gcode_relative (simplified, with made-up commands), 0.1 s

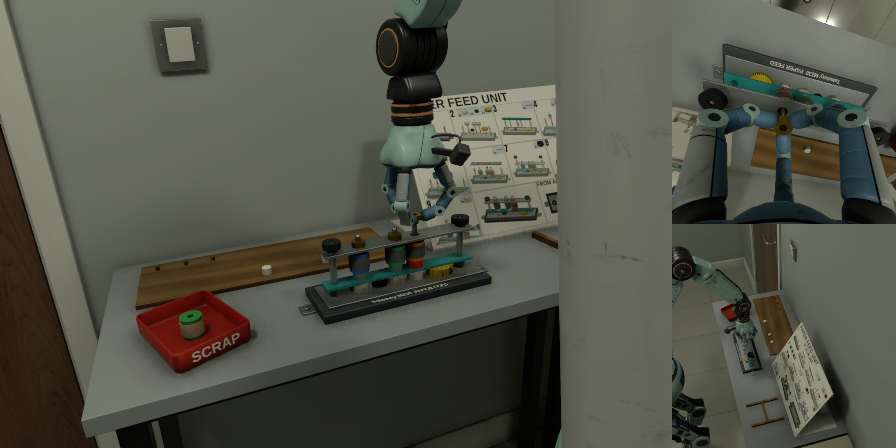R 400 32 111, 0 0 -100, 28 96 0, 16, tips 0 -17 132, 13 7 132, -14 7 132. Base. Camera -199 371 357, 89 -31 -34, -36 -93 -7

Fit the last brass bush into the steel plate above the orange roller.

G91 G1 X0.3 Y0.2 Z-0.9 A0.0 B0.0 C0.0 S0.8
